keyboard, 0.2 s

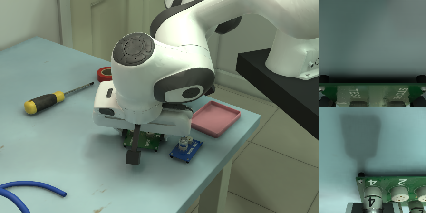R 27 560 950, -34 94 6, -17 0 -99, 17. L -10 578 810, 7 90 43, -99 0 15, 74. Camera 595, 2 53 85, 100 -4 0

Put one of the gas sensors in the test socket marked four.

R> z15 L> x12
